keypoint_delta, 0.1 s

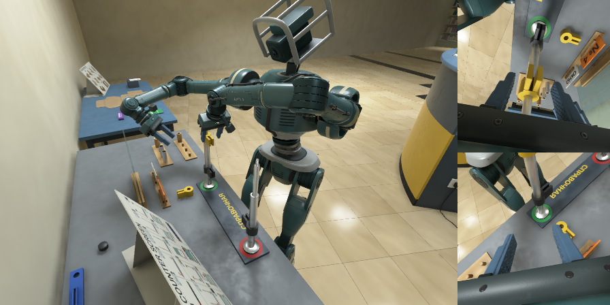R -261 476 895, 72 69 -7, -11 1 -99, 56. L -71 423 813, -19 91 37, -88 1 -47, 56. Base. Camera 721, 0 52 85, 100 0 0

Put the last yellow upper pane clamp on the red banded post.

R512515466473516521492516520 L515476485497499497505499501 B500500500
